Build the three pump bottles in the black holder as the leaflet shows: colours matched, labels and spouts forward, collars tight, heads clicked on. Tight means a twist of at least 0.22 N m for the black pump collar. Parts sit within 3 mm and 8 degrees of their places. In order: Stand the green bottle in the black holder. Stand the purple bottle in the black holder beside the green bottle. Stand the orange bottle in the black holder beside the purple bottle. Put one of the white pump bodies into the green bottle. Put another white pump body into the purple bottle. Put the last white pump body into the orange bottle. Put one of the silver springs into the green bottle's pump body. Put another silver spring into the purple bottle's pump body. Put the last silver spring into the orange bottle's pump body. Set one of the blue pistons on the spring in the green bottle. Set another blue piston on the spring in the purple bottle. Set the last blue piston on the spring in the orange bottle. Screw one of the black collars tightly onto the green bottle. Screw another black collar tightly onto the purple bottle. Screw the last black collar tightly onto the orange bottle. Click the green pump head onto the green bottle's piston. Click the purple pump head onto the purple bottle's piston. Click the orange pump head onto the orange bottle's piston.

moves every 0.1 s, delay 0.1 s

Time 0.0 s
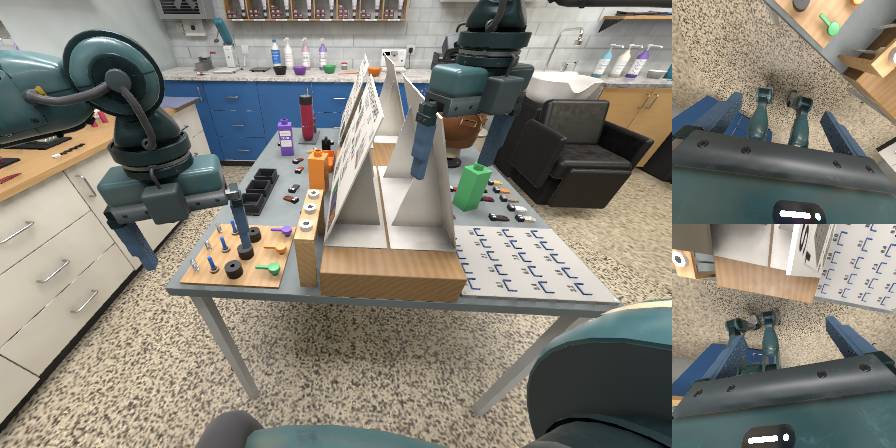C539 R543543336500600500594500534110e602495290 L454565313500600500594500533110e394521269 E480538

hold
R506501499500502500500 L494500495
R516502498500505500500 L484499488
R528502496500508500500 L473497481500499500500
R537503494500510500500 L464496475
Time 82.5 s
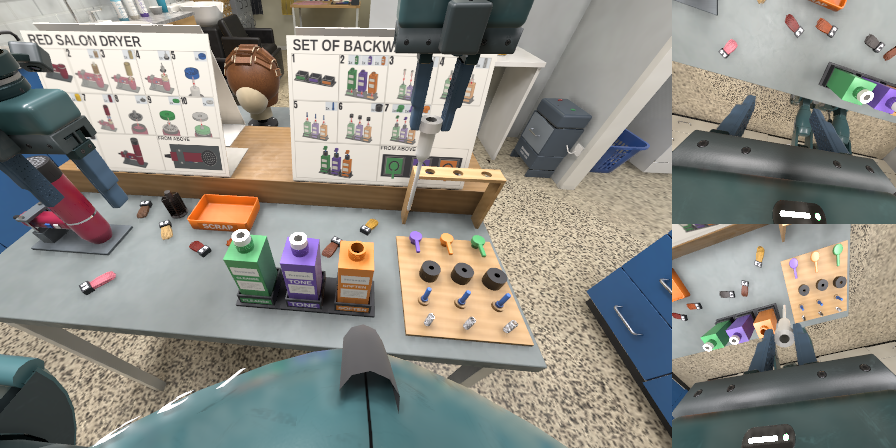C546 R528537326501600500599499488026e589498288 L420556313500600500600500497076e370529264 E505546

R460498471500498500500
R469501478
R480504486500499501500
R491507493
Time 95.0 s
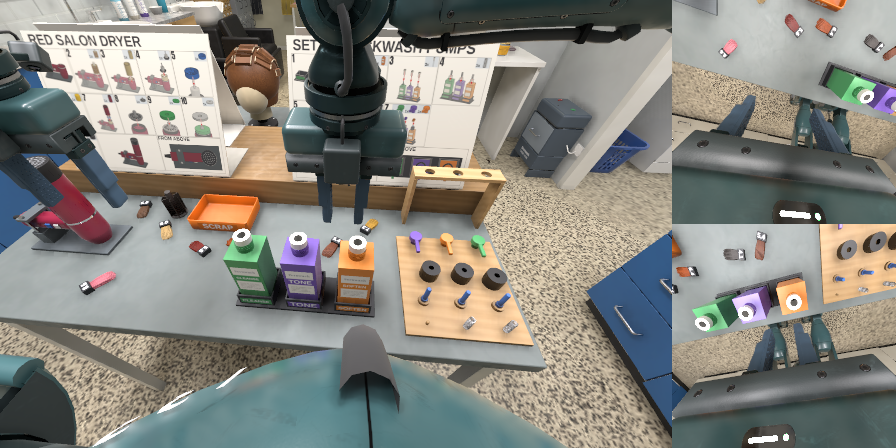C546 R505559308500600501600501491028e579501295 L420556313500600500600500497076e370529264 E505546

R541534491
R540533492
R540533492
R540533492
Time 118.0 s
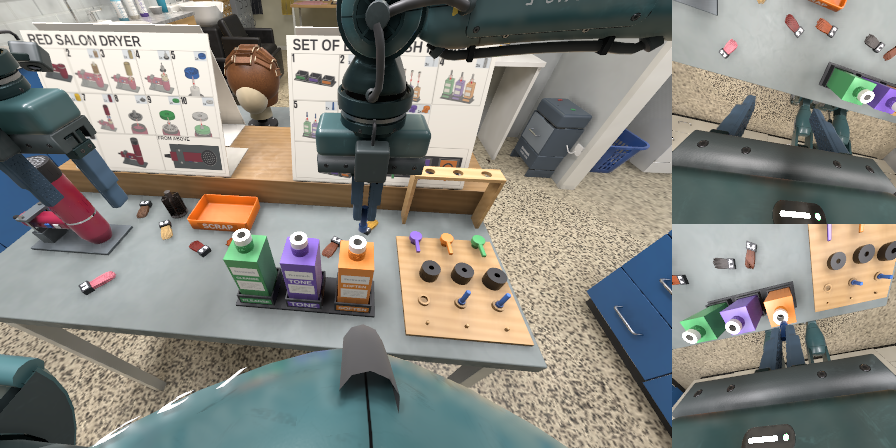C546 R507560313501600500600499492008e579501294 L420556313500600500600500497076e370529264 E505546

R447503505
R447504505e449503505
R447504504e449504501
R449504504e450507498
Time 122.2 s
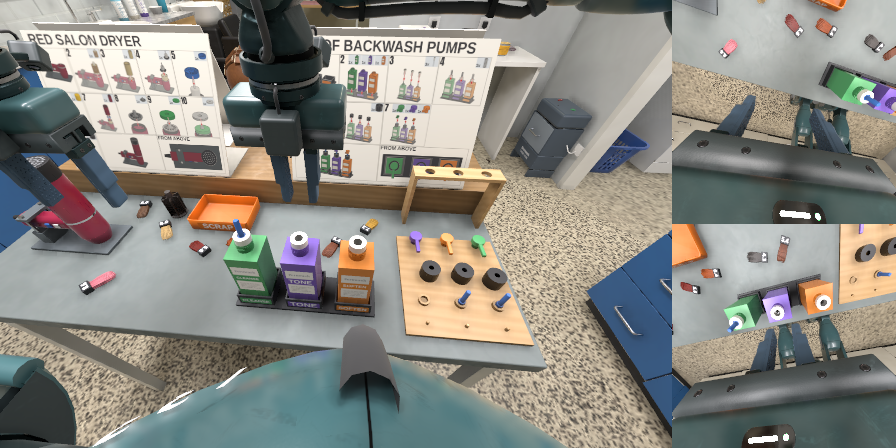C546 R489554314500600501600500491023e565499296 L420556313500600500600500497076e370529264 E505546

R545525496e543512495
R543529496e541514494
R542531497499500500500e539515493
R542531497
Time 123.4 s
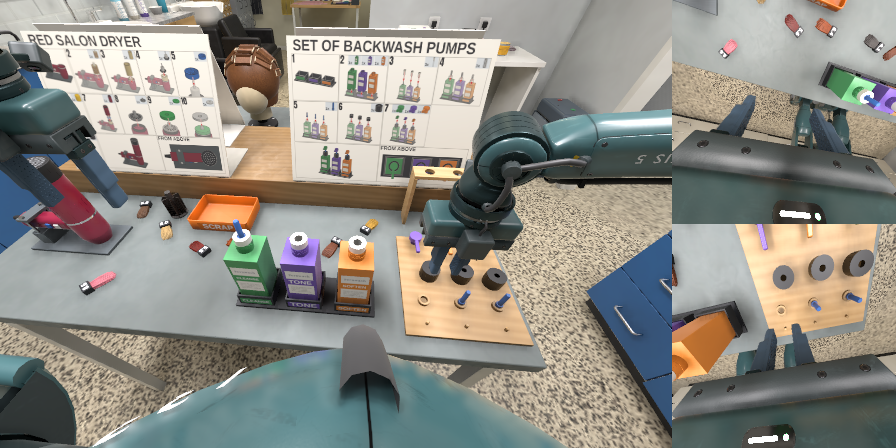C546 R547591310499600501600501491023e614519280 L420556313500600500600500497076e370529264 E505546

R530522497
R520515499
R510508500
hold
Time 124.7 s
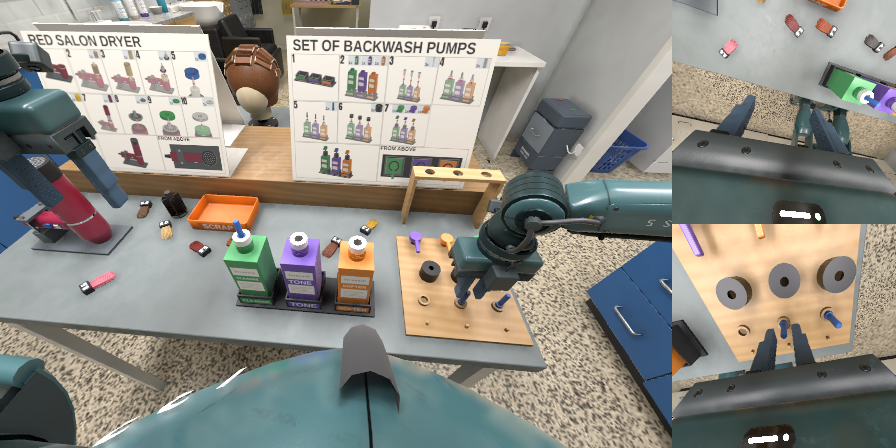C546 R561607309500600500600500491023e622529273 L420556313500600500600500497076e370529264 E505546

hold
hold
R500500500500500500478
hold
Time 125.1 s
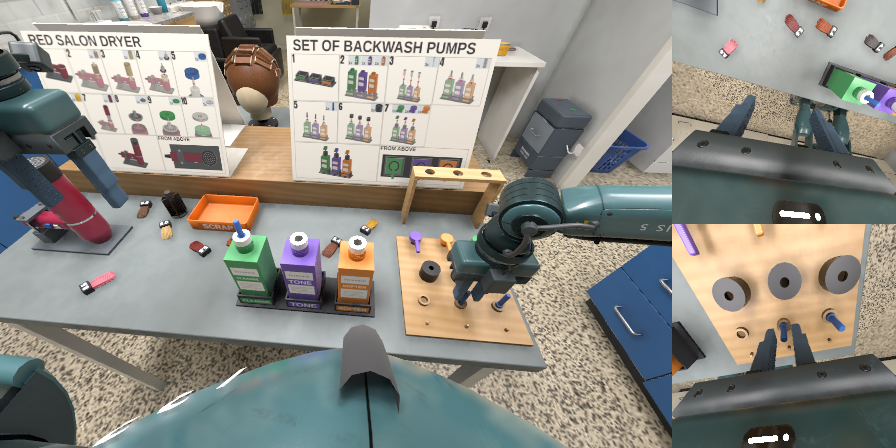C546 R561609309500600500600500491023e622530273 L420556313500600500600500496076e370529264 E505546

hold
hold
hold
hold
R499498500
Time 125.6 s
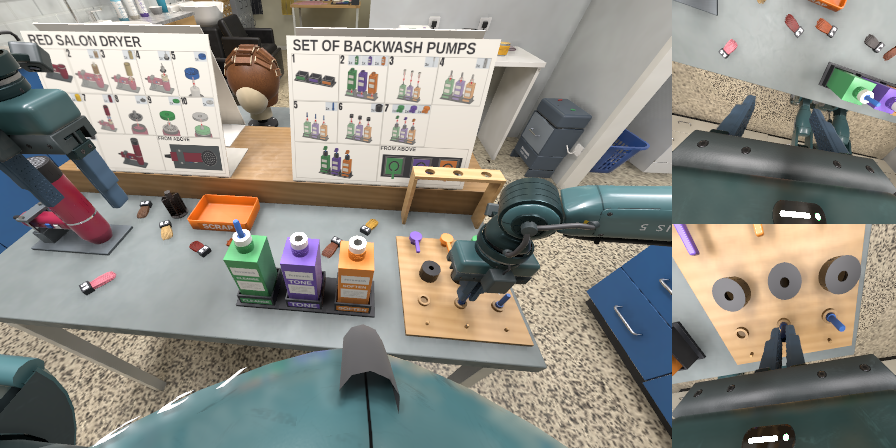C546 R561609309500600500600500491008e622530273 L420556313500600500600500497076e370529264 E505546

R499488500e499492499
R498477500e501487496
R489469501e496485502
R479466502e489483510
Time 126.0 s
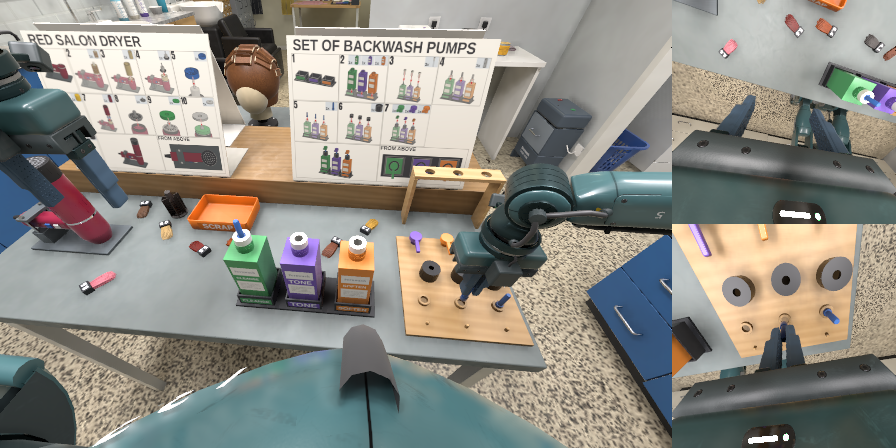C546 R560602309500600500600500491008e622527272 L420556313500600500600500497076e370529264 E505546

R471463503e483479516
R467461503
R465460503500500500500
R464461503
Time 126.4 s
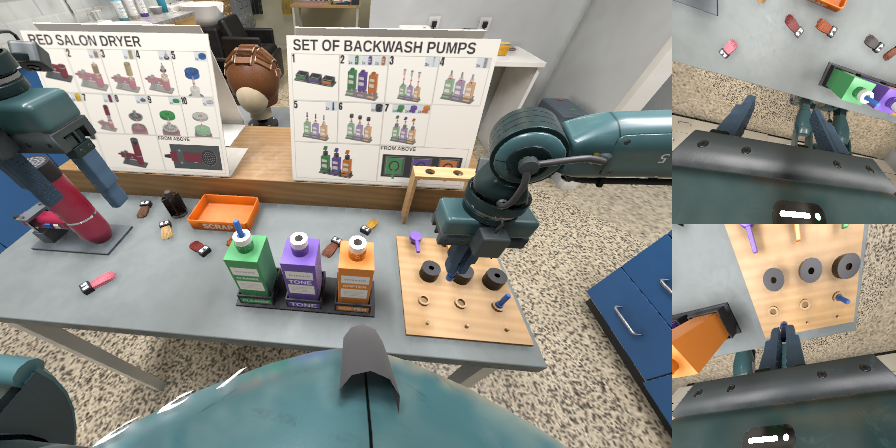C546 R547586310500600500600500492008e615518278 L420556313500600500600500497076e370529264 E505546

R464461503
R463462504e469475514
R460465504
R457470504
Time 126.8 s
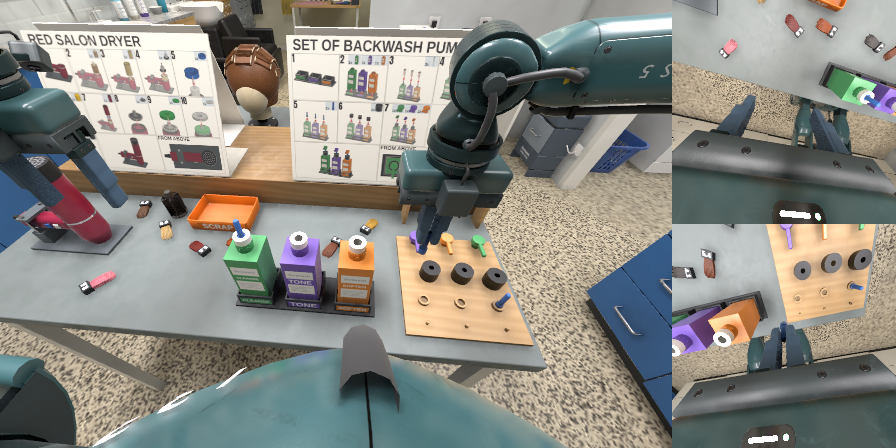C546 R531569311500600500600500492008e603508285 L420556313500600500600500497076e370529264 E505546

R453479504501501500500
R450487505e455487516
R448495505e451492516
R447501505e451497514
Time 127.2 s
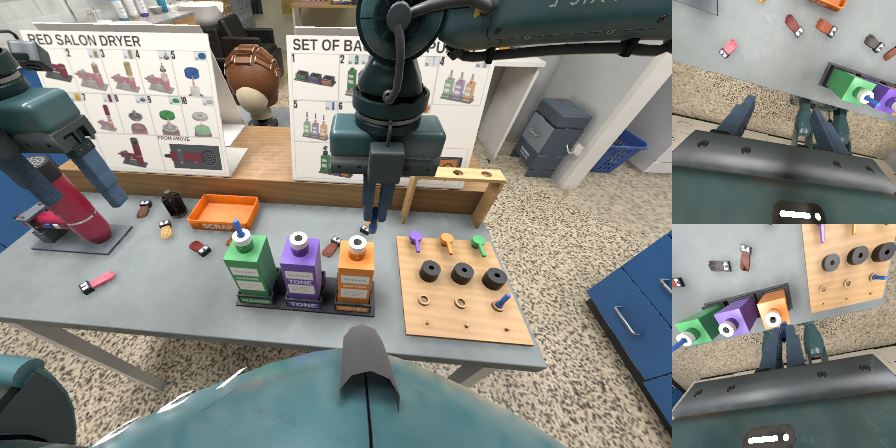C546 R511561313500600500600500491008e585501292 L420556313500600500600500497076e370529264 E505546

R448505504e451501512
R453506504e455503509
R466507503
R479508502
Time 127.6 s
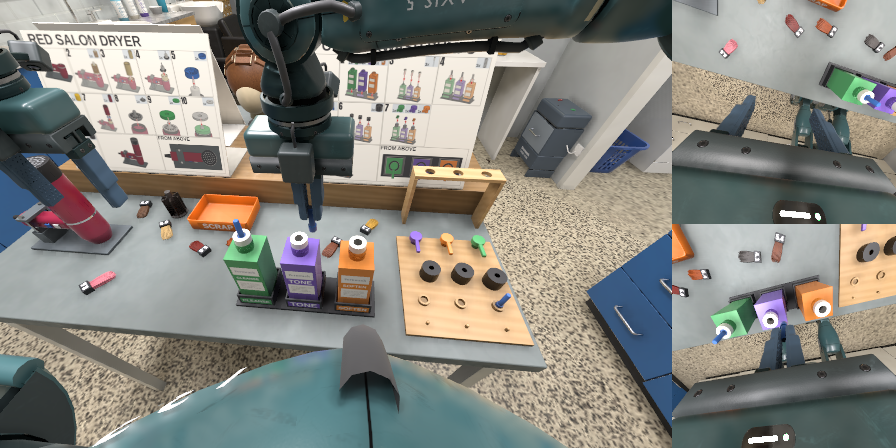C546 R490562315501600500600499491008e564501298 L420556313500600500600500497076e371529264 E505546

R490508501
R496508501
R499505501
hold
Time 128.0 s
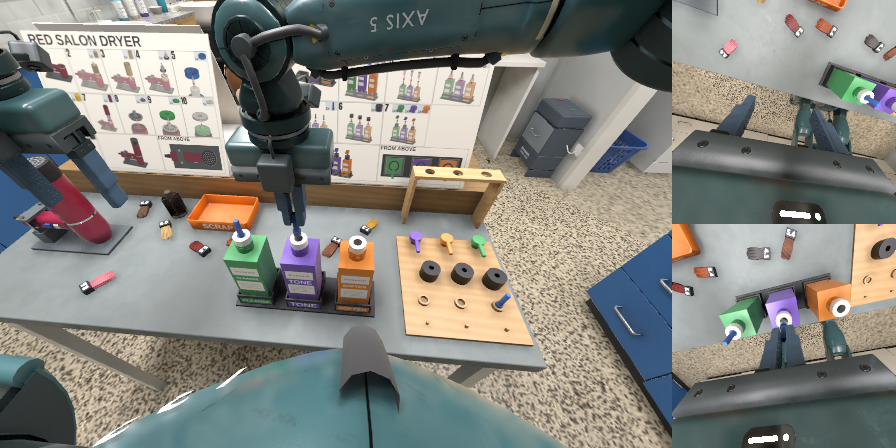C546 R486566315500600500600500491008e558503299 L420556313500600500600500496076e370529264 E505546

hold
R501501500
R501502500
R501503500
R500504500
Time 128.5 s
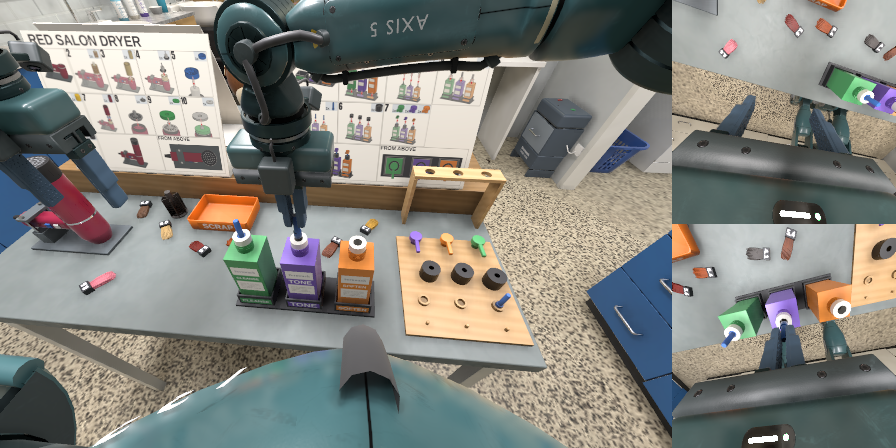C546 R486566315500600500600500491008e558504299 L420556313500600500600500497076e370529264 E505546

R500505500
R500506500
R500505500
R500505500
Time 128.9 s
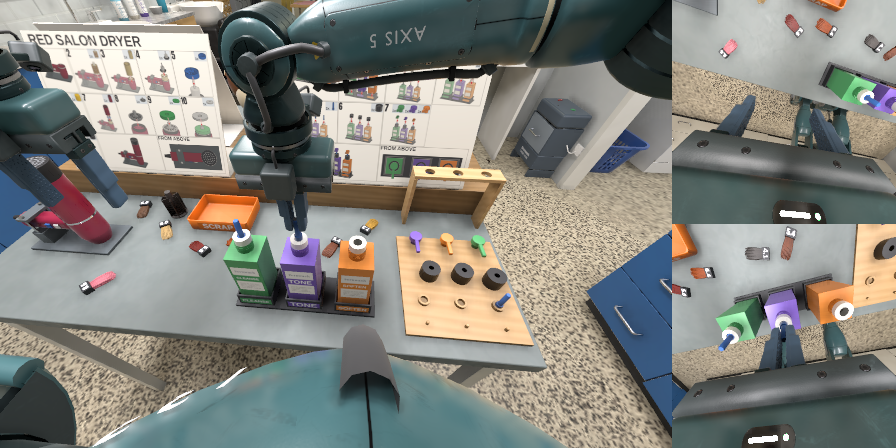C546 R486568315500600500600500491008e558504300 L420556313500600500600500497076e370529264 E505546

R500505500
R500505500
R500504500
hold
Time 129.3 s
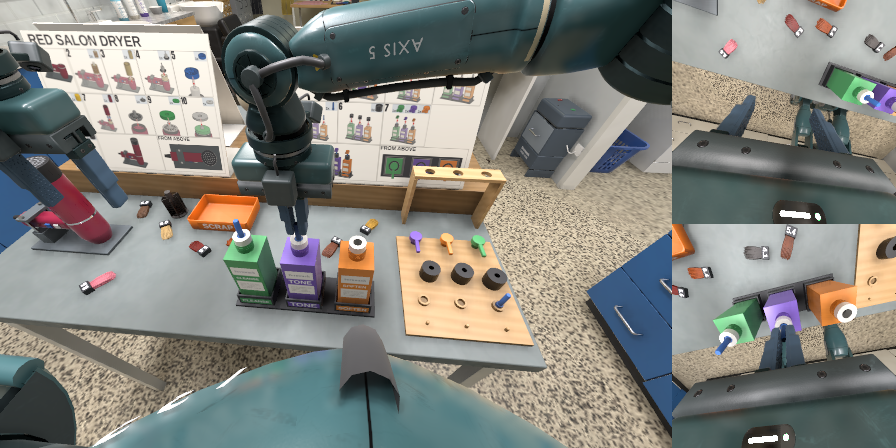C546 R486571315500600500600500491008e558505300 L420556313500600500600500497076e370529264 E505546

hold
R500501500500500500515
hold
hold
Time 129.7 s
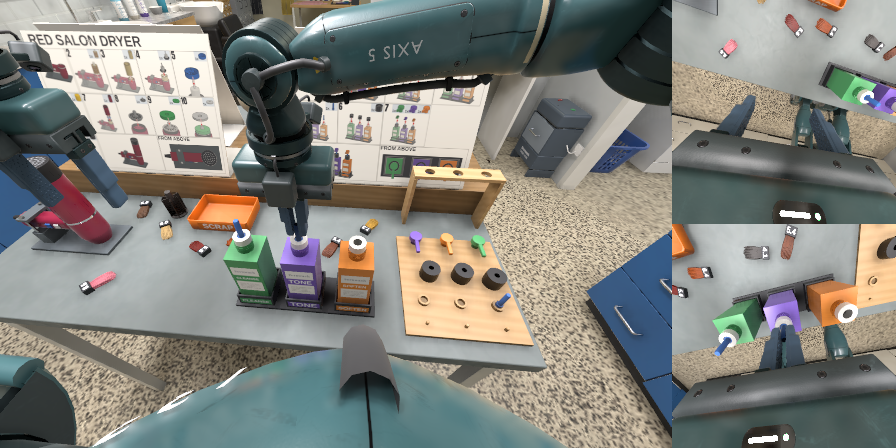C546 R486571315500600500600500491012e558506300 L420556313500600500600500497076e370529264 E505546

hold
R500497500
R501487500
R505476500
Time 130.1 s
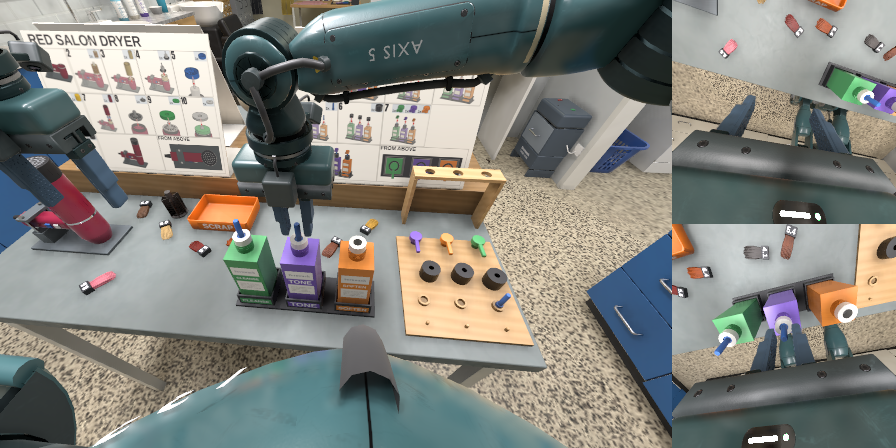C546 R486570315500600500600500491023e558506300 L420556313500600500600500497076e370529264 E505546

R519471499
R535474497e533485489
R546486497
R550500496
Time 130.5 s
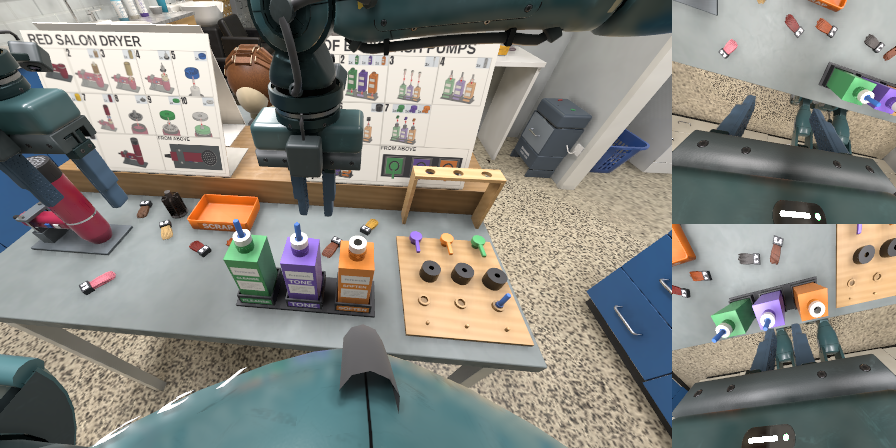C546 R496559314500600501600501491023e566500297 L420556313500600500600500496076e370529264 E505546

R549513496
R547521495
R546525495
R546526496499499500500e540514486
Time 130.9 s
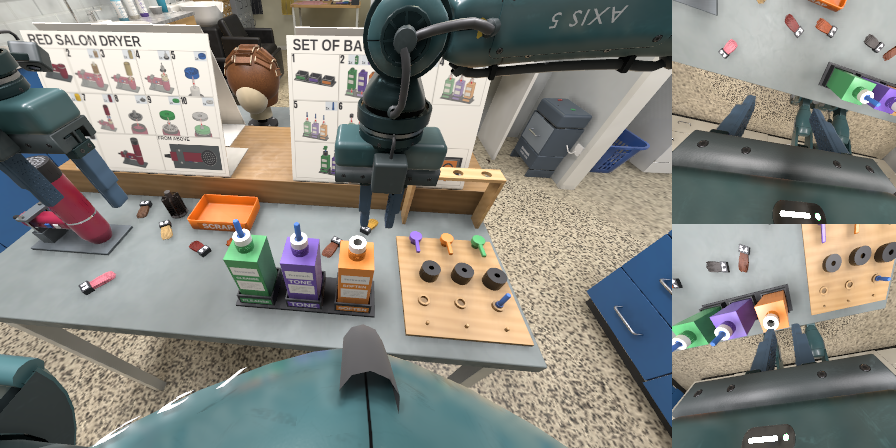C546 R517565313500600501600500491023e587503293 L420556313500600500600500497076e370529264 E505546

R545526496
R545525496
R545525496
R545526496
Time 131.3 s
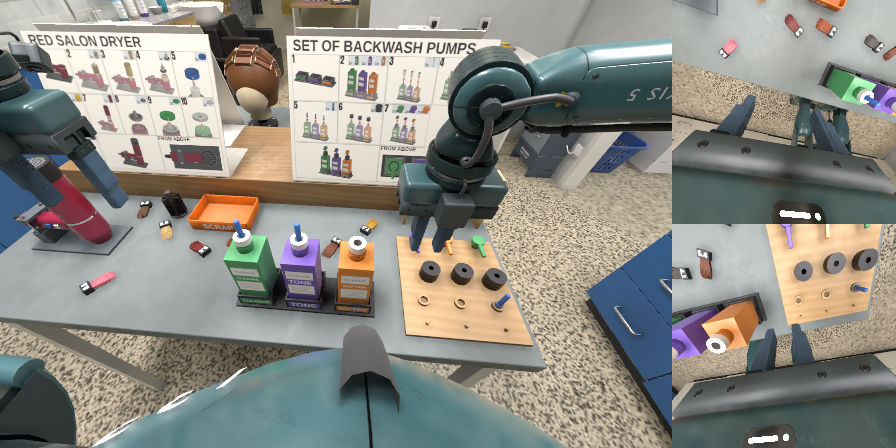C546 R536577311499600500600501492023e604510286 L420556313500600500600500497076e370529264 E505546

R545526496e531518474
R545526496e528517472
R545525496
R545526496
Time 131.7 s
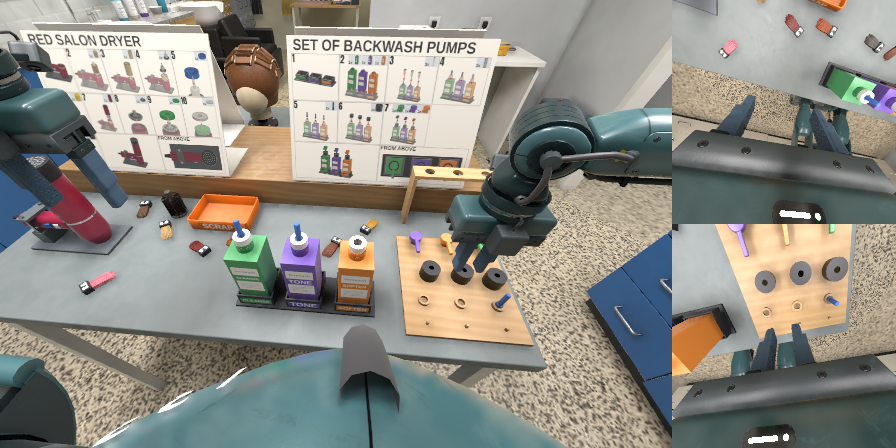C546 R556588309500600500600501491023e618519274 L420556313500600500600500497076e370529264 E505546

R544525496
R541524497
R533519498
R522513499
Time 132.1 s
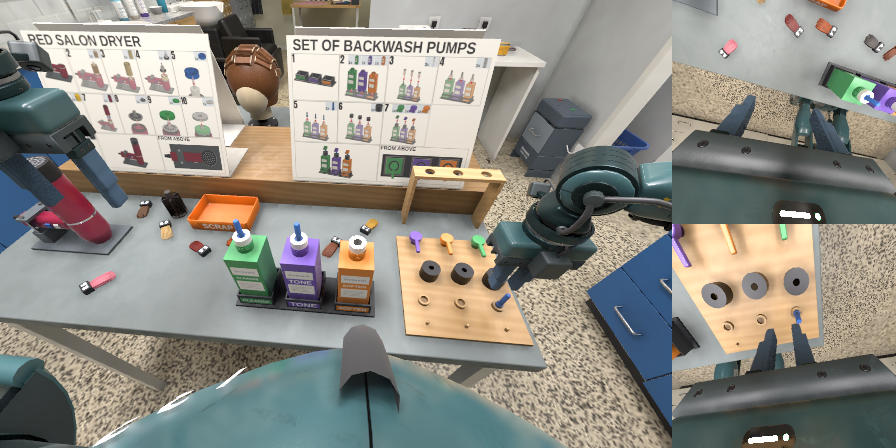C546 R574598308500600500600500491023e628528260 L420556313500600500600500497076e370529264 E505546

R511506499
hold
R500500500
hold
R500500500
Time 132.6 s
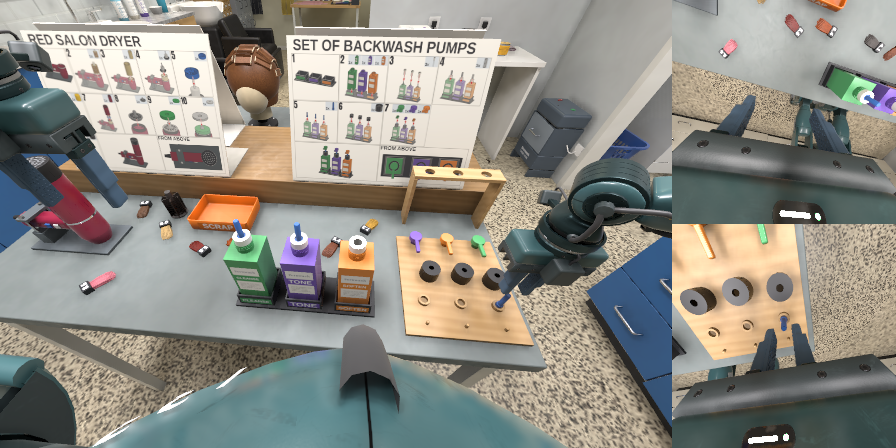C546 R578601307500600500600500491023e630530256 L420556313500600500600500497076e370529264 E505546

hold
R500504500
R499511499
R499516498
R500516499500499500500e499501503
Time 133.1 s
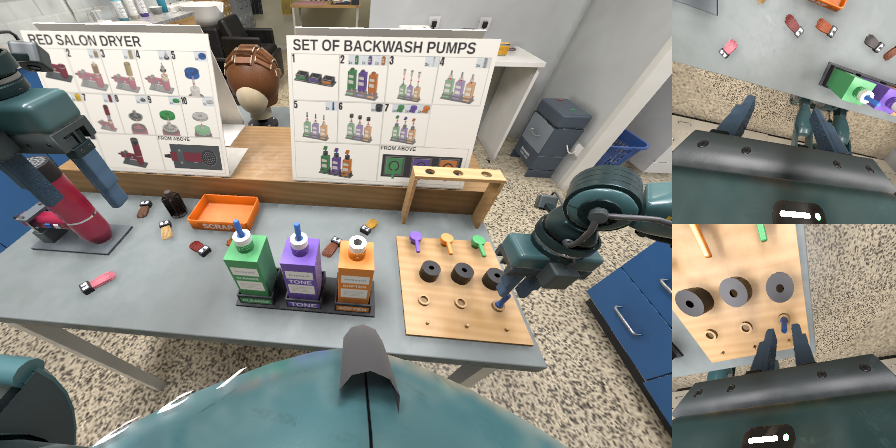C546 R578604307500600500600500491023e630531256 L420556313500600500600500497076e370529264 E505546

R500512500
R500507501500500500500
R500503500
hold
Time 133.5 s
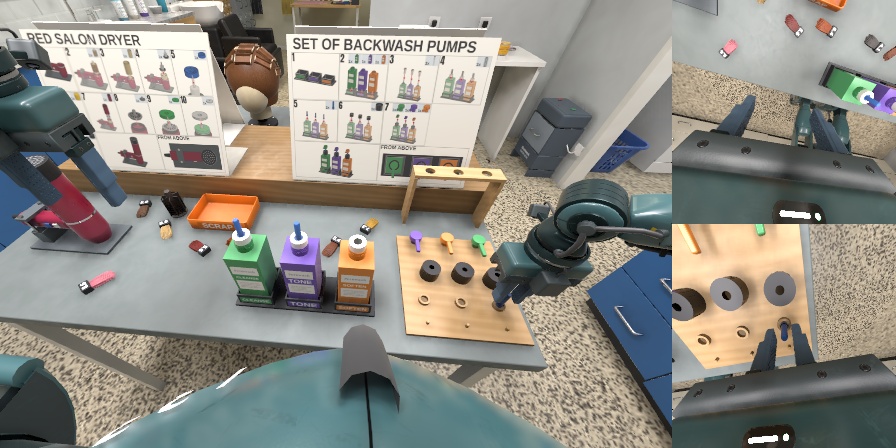C546 R578608307500600500600500492023e630531258 L420555313500600500600500497076e370528264 E505546

R500500500500500500478
hold
hold
hold
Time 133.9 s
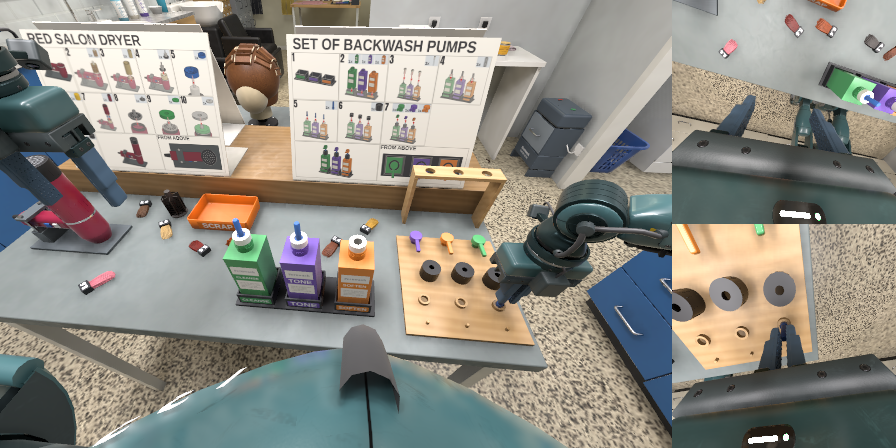C546 R578608307500600500600500492008e630531258 L420555313500600500600500496076e370528264 E505546

R500498500
R500489500
R497477500
R487470501
